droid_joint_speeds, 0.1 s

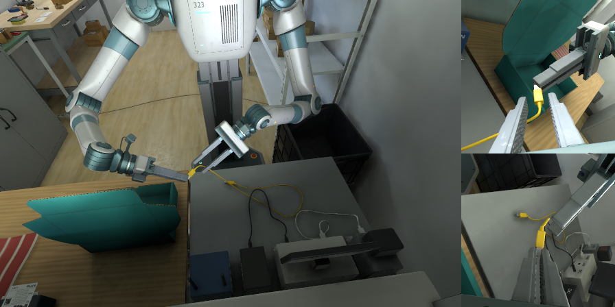R joints 27 47 -34 100 101 -70 -128, 540 -186 167, 0 81 -59, 46 52 72, 7. L joints 20 19 -49 118 41 -50 40, 507 -123 182, 35 -84 -42, -47 -55 69, 34. Torso joints 804. Base. Camera 1012 -55 788, -67 5 -74, 13 99 -5

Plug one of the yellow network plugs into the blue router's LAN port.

[0.00, 0.00, 0.00, 0.01, -0.01, 0.00, 0.01, 1.00, 0.00, -0.19, -0.06, -0.19, -0.17, -0.02, 0.03, 0.74, 0.000, 0.000, 0.000, 0.00]
